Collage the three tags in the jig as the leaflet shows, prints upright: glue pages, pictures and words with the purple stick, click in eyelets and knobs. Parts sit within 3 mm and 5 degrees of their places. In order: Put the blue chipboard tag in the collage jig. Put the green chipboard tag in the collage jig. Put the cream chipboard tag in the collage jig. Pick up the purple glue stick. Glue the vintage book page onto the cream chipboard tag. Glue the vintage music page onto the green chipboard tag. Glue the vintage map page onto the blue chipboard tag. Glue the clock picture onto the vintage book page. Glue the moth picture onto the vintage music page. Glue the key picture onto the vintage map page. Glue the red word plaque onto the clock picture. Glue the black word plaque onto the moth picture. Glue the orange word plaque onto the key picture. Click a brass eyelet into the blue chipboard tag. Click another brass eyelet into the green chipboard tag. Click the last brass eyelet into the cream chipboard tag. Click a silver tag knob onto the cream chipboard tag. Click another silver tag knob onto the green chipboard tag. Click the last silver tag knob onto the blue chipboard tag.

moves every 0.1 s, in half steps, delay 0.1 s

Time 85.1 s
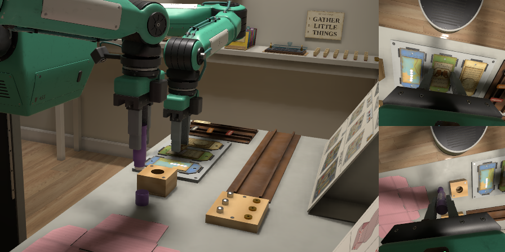C516 R482570456500600500534500594023e410500398 L499592518500600500533500594043e529524605

hold
L501504502500502500500
L501508502
L499508502
L498506501
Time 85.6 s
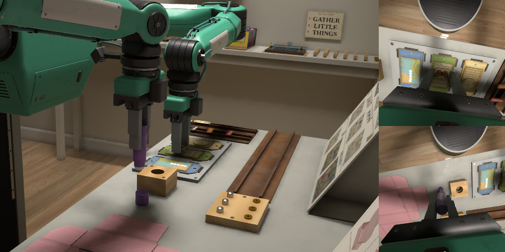C516 R482570456500600500534500594023e410500398 L500593518500600500534500594043e529525605

L498504501
hold
hold
L501500502500500500510
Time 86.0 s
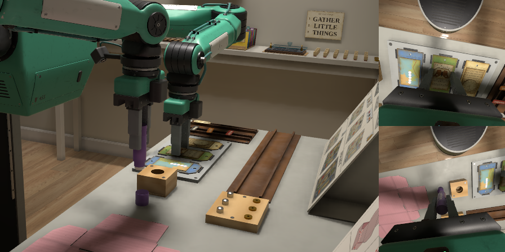C516 R482570456500600500534500594023e410500398 L499594518500600500534500594043e529526604

L501500502500500500507
L499498502
hold
hold
hold
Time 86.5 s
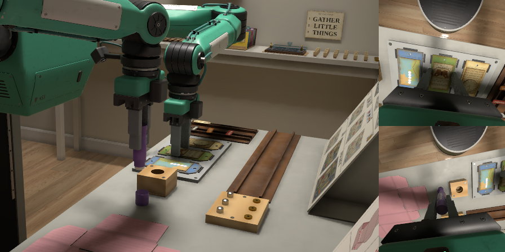C516 R482570456500600500534500594023e410500398 L500594518500600500534500594050e529526604

L499494502
L499490502
L499492502
L499496502
L499498502500500500470
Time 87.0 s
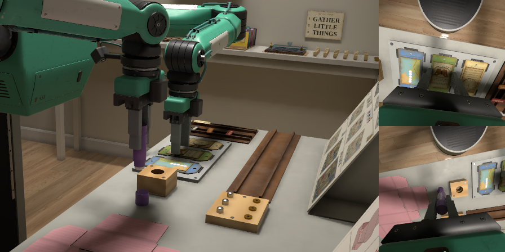C516 R482570456500600500534500594023e410500398 L500593518500600500534500594050e529525605

hold
hold
hold
L499500502
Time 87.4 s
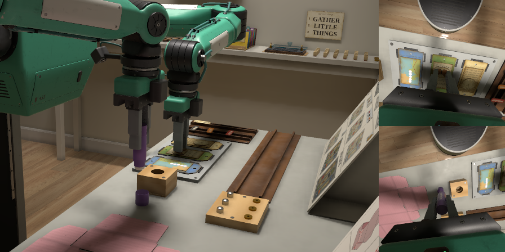C516 R482570456500600500534500594023e410500398 L500593518500600501534499594020e529525605

hold
L499502502
L499506502
L499508502
hold
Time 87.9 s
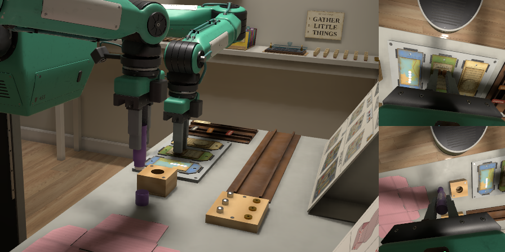C516 R482570456500600500534500594023e410500398 L499594518500600501534500594020e529526605

L499504502
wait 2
L499488504
L502474512500500500512
L509470535
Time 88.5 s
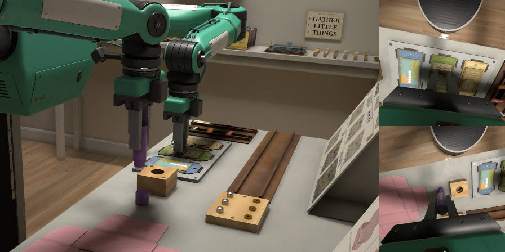C516 R482570456500600500534500594023e410500398 L500592518500600501534500594020e529525605

L515478562
L519488584e496486591
L521496596
L522498602
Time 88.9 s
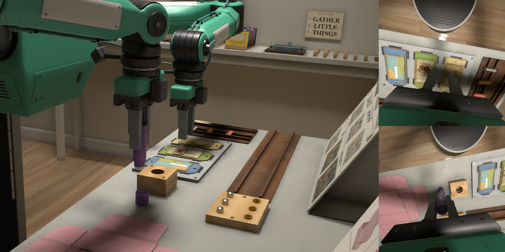C516 R482570456500600500534500594023e410500398 L503589532500600500534500594032e529522618

L524498599
L524498599
L522500600e462500610
L522500602e455498606
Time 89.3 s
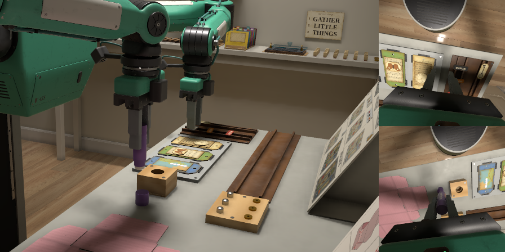C516 R482570456500600500534500594023e410500398 L509589557500600500534500594032e521523649

L523498597e449502601
L520498586500500500500e449504587
L515500569e456504568
L511498551
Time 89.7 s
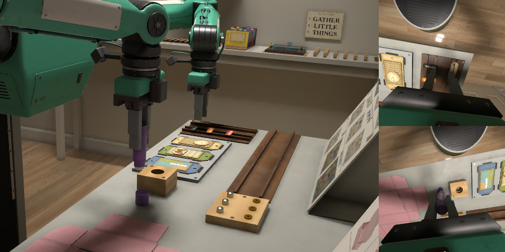C516 R482570456500600500534500594023e410501398 L513588574500600499534501594032e512523665

L507500536
L503500518
hold
hold
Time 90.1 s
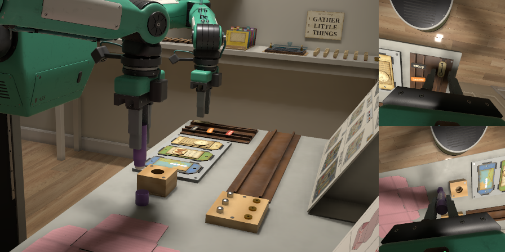C516 R482570456500600500534500594023e410500398 L514589581500600500534500594032e506523673

hold
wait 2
L498498499
hold
hold
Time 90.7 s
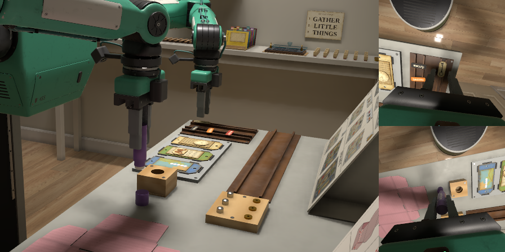C516 R482570456500600500534500594023e410500398 L514589580500600500534500594032e506523672

hold
hold
L498498501
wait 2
L496512501
L496524501
L496524501
L498518501
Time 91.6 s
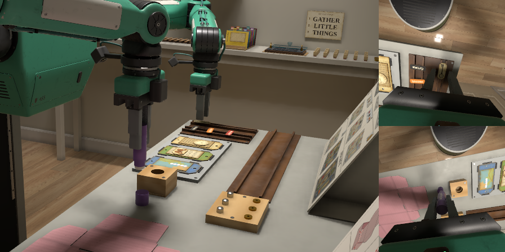C516 R482570456500600500534500594023e410500398 L514592581500600500534500594032e507525672

L498510501
hold
hold
L498498501500500500480
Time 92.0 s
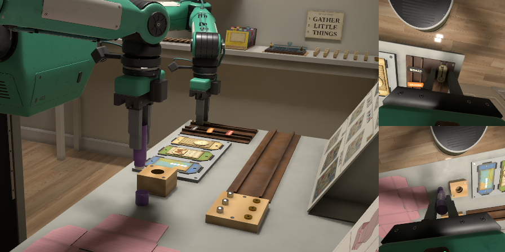C516 R482570456500600500534500594023e410500398 L514594581500600500534500594032e507526672

hold
hold
hold
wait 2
L498484499500500500490
